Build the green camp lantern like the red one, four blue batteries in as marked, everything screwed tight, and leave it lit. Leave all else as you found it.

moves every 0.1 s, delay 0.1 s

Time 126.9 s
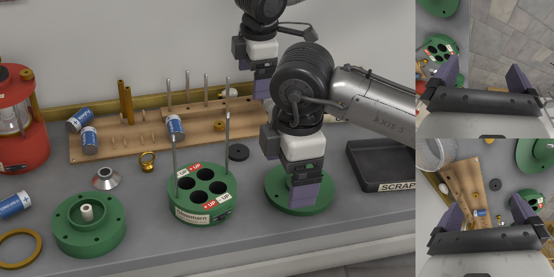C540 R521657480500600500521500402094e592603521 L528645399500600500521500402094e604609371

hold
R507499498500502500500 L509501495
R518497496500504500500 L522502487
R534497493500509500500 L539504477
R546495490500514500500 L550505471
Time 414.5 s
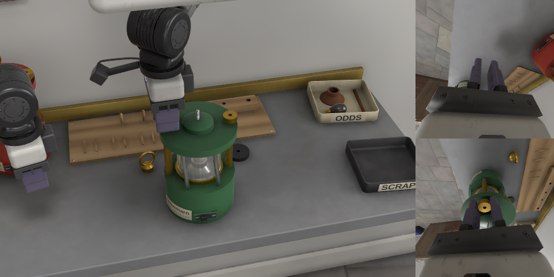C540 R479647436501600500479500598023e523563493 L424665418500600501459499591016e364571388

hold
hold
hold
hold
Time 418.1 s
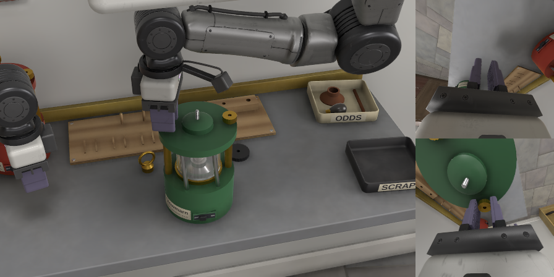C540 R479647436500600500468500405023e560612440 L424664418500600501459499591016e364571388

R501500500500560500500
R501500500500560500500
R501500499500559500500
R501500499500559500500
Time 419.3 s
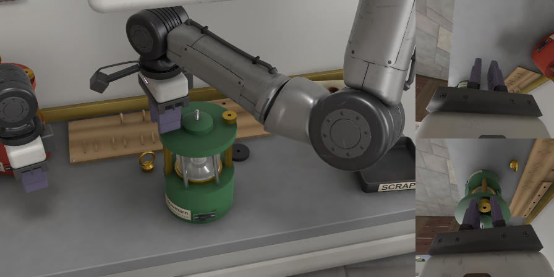C540 R479647435501600500479500598023e544608387 L424665418500600501459499591016e364571388

R501500500500557500500e501500500
R501500500500538500500e501500501
R501500500500515500500
hold
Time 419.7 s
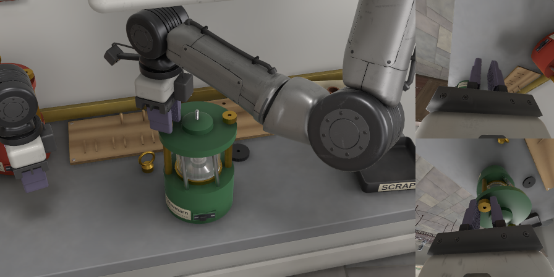C540 R479647435501600500543500590023e545608387 L424664418500600501459499591016e364571388

hold
hold
hold
hold
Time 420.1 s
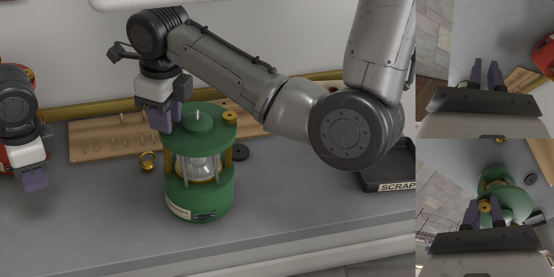C540 R479647435501600500543500590023e545608387 L424665418500600501459499591016e364571388

hold
hold
R501500500500500500510
R501500500500500500504
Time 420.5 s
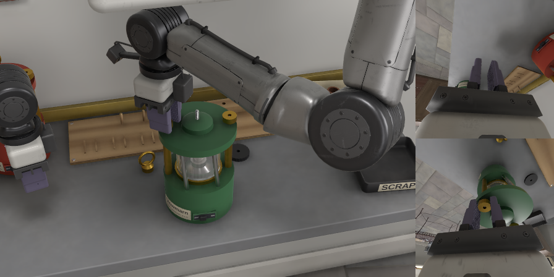C540 R479647435500600500543500590023e545608387 L424665418500600501459499591016e364571388

hold
hold
hold
hold
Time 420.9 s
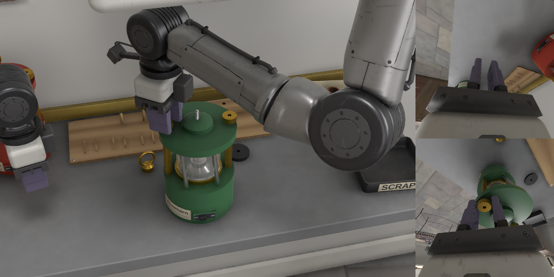C540 R480647435501600500544500590031e545608387 L424665418500600501459499591016e364571388

R499500500500498500507
R498499501500480500500e500501504
R496498502500458500500
R496498502500445501500
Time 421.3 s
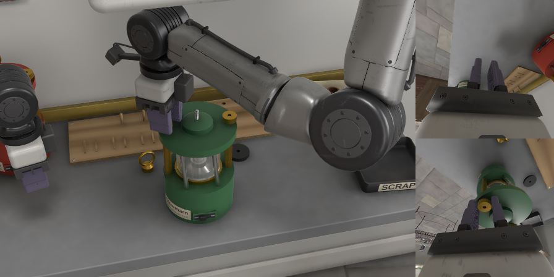C540 R479647436501600500525500597031e546610390 L424665418500600501459499591016e364571388

R499500502500441500500e522513544
R501500501500441500500
R500500500500441500500e519508549
R499500500499441500500e517505555
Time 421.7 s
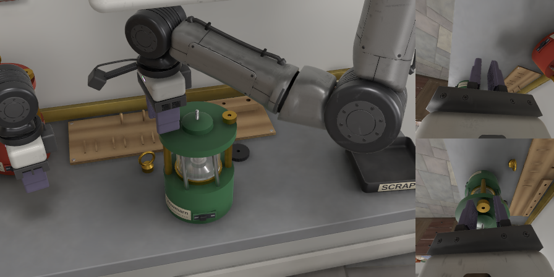C540 R479647436500600501443500582035e554614409 L424665418500600501459499591016e364571388

R500500500499441500500e514501558
R501500500500441500500
R500500500500441500500
R499500500499441500500e502492549
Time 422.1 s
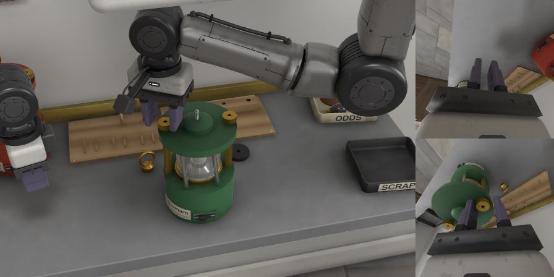C540 R479647436500600501400500509035e559613432 L424665418500600501459499591016e364571388

R499500500499441500500
R500500500500442500500
R500500499500441500500e495484545
R500500500500441500500
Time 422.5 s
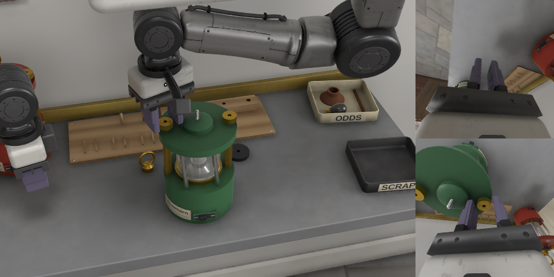C540 R479647436500600501428500430035e558608451 L424665418500600501459499591016e364571388

R500500501499441500500
R500500500499442500500
R499499500500442500500e485477538
R499499500500442500500
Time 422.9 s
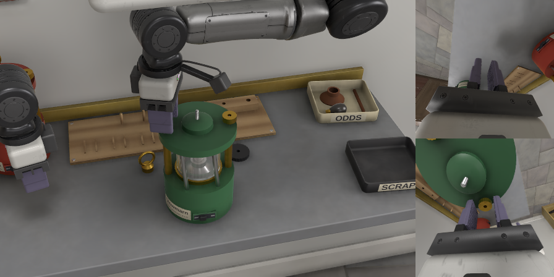C540 R479647436500600500507500400035e554599468 L424665418500600501459499591016e364571388

R500500500500443500500e485479528
R500500500500443500500
R500500499500442500500
R499499500500441500500
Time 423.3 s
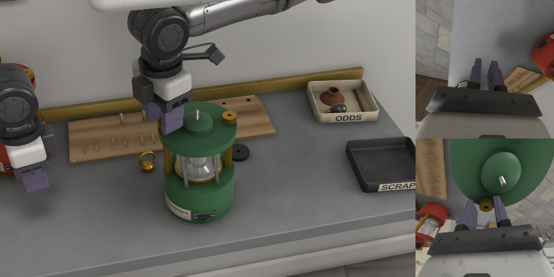C540 R479647436500600500579501439035e547590480 L424665418500600501459499591016e364571388

R500500500500441500500
R500500500500441500500
R500500500500441499500
R500499500500441499500
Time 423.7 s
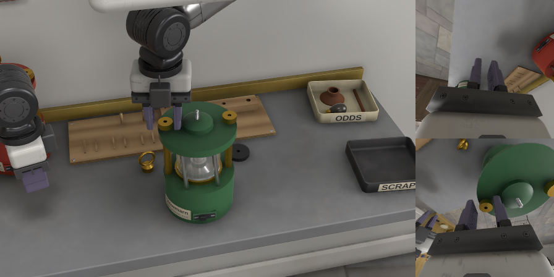C540 R479647436500600500598500522035e536577489 L424665418500600501459499591016e364571388

R500499500499441500500
R500500500499442500500
R500500500500444500500e474473506
R500500500500444500500e483483502
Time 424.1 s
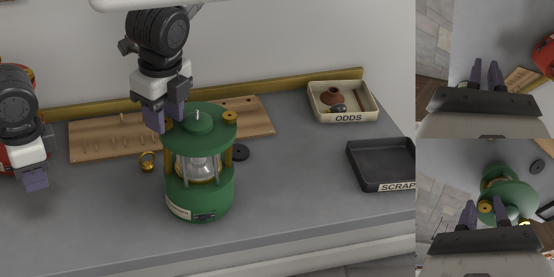C540 R479647436500600500547500588035e524564493 L424665418500600501459499591016e364571388

R500500500500444500500e494494501
R500500500500456500493e498498500
R500501500500478500500e502503499
R500502500500494500482
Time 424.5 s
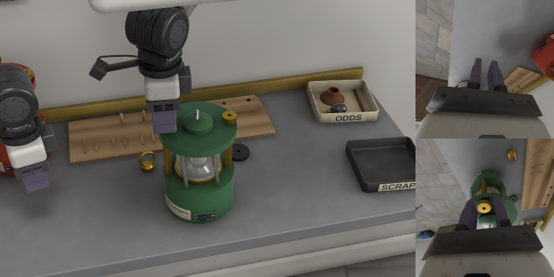C540 R479647436500600500480500598035e523563493 L424665418500600501459499591016e364571388

hold
hold
hold
hold
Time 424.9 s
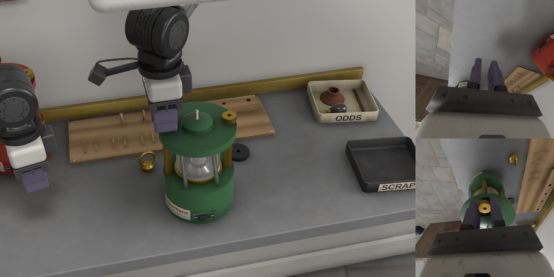C540 R479647436500600500478500598022e523563493 L424665418500600501459499591016e364571388

hold
R500501502500500500490
hold
R500500501500507500500e512512498
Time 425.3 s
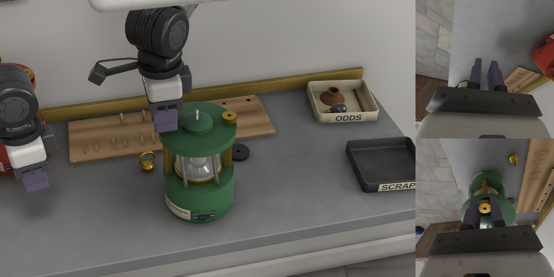C540 R479647436500600500478500598022e523563493 L424665417500600501459499591016e364571388

R500500501500529500500e528531493
R500501500500549500500
R501500499500557500500
R501500499500558500500
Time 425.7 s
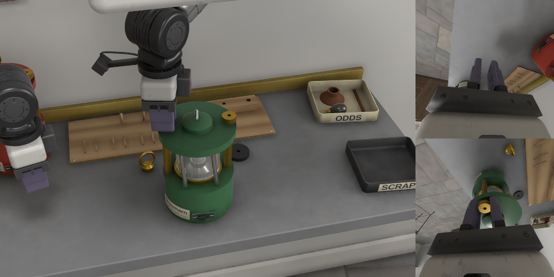C540 R479647436500600500526500597022e535576490 L424665418500600501459499591016e364571388

R501500499500558500500e529532481
R501501499500558500500
R501500499499559500500
R501500499499559500500
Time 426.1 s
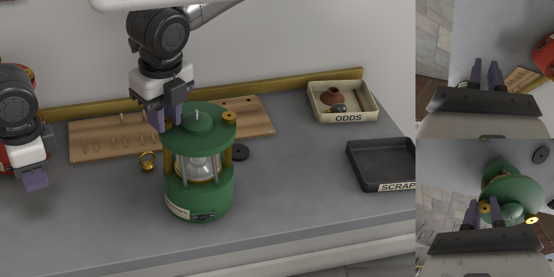C540 R479647436500600500589500545022e546589481 L424664418500600501459499591016e364571388

R501500499499558500500e519523476
R501500499499558500500
R501500499500559500500
R501500498500559500500
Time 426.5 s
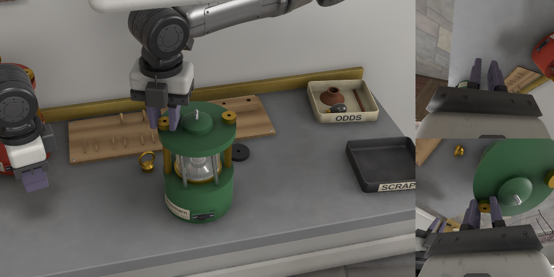C540 R479647436500600500592500462022e554599470 L424665418500600501459499591016e364571388

R501500498500558500500
R500500497499559501500
R499500497499558501500e510518462
R499500498500558501500
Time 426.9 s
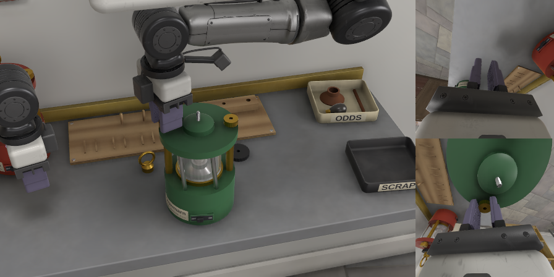C540 R480647436500600500532500405022e559607454 L424665418500600501459499591016e364571388

R498500498500558501500
R498500498500558501500
R498500498500558501500
R498500498500559501500
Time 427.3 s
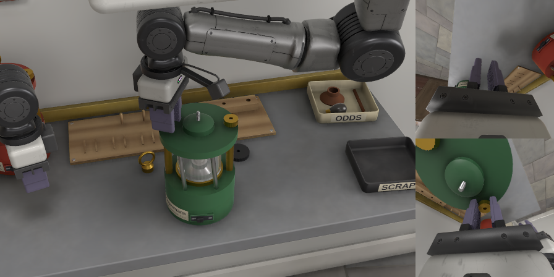C540 R480647436500600500450500413022e560613435 L424665418500600501459499591016e364571388

R498500498500559501500e494506453
R497500498500559501500e490503448
R496500499500558501500
R497500499500558501500
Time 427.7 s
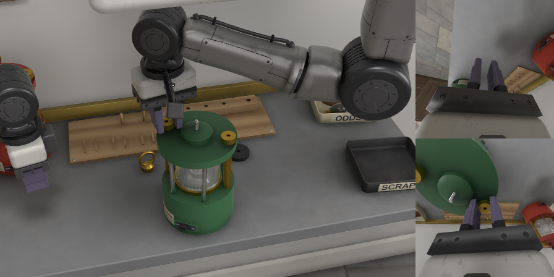C540 R480647435500600500402500481022e557614414 L424665418500600501459499591016e364571388

R498500500500558501500
R497500500500559501500
R497500501500559500500e476488455
R498500501500558500500e478487463
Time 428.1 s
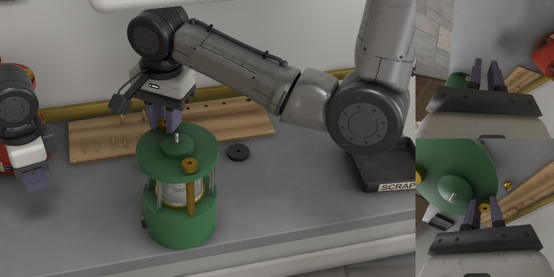C540 R479647435501600500421501561022e548611393 L424665418500600501459499591016e364571388

R499501502501558500500e486492478
R500501501501555500500e495497492
R500501502500547500500e500500500
R500501501500537500500e501501502
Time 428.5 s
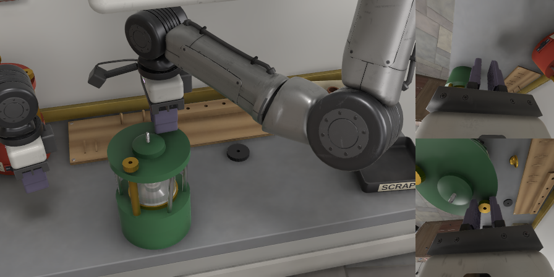C540 R479647435500600500491501600022e544608387 L424665418500600501459499591016e364571388

R500501501501527500500e500500500
R500501500500517500500e500500501
R500501501500509500500
hold
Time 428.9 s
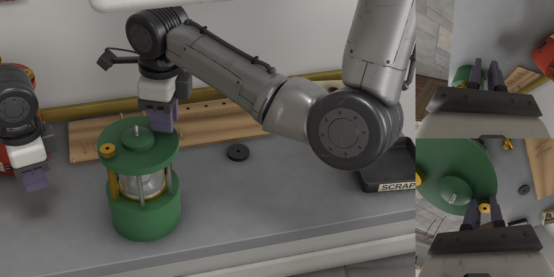C540 R479647436500600499525501597022e544608388 L424665418500600501459499591016e364571388

hold
hold
hold
hold
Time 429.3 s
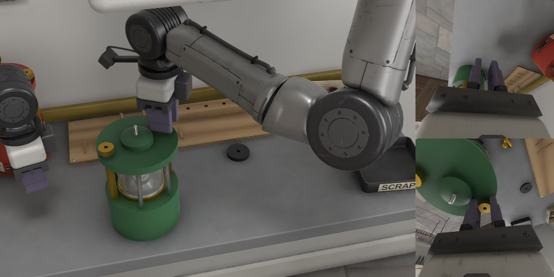C540 R479647436500600499527501596022e544608387 L424665418500600501459499591016e364571388

hold
hold
hold
hold
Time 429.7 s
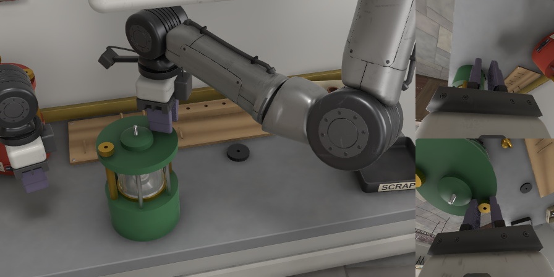C540 R479647436500600499527501596022e544608387 L424665418500600501459499591016e364571388

hold
hold
hold
R500500500500500500500
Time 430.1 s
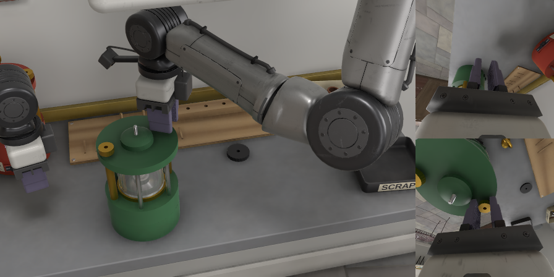C540 R479647436500600499527501596022e544608387 L424665418500600501459499591016e364571388

hold
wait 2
R500500500500499500510
R500500500500500500506
R500500500500500500500
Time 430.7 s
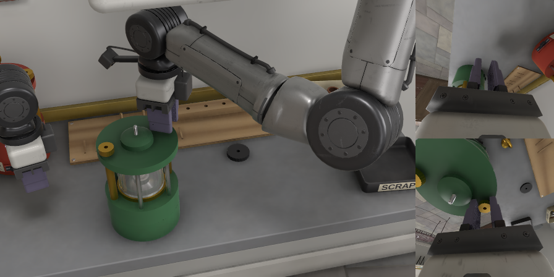C540 R479647436500600499527501596022e544608387 L424665418500600501459499591016e364571388

hold
R500500498500498500506
R500499498500483500500e502501502
R500498498500463500500
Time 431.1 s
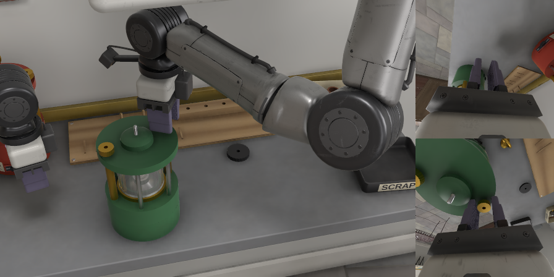C540 R479647436500600500518500598028e544608387 L424665418500600501459499591016e364571388

R500498500500451500500
R501499501501447500500
R501500500500447500500
R500500499500447500500e517508543
